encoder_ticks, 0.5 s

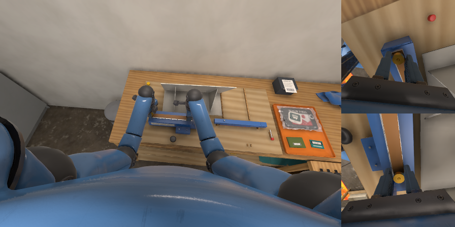R joints -19 14 84 0 -98 107, 498 -74 908, 0 0 -100, 100 4 0, 29. L joints -7 11 88 0 -99 -111, 499 161 909, 0 0 -100, 88 -48 0, 32. Torso joints 805. Base. Camera 94 6 1711, 46 4 -89, 9 -100 0
1835,2205,3003,2049,935,3262,29,1963,2168,3053,2048,921,785,32,805,0,0,2048

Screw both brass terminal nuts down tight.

1835,2190,3024,2047,929,2826,20,1964,2171,3048,2049,925,1517,32,805,0,0,2048
